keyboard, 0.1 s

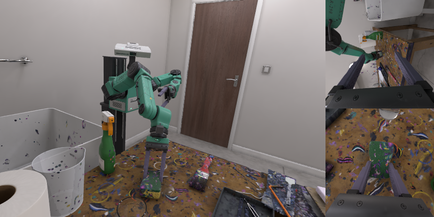R -1 395 508, -5 78 -62, -100 0 9, 43. L 7 244 994, -39 31 -87, 13 95 28, 80. Camera 418, 2 27 96, 100 -8 0

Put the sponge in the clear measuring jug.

R> d7 f1 s1 x2
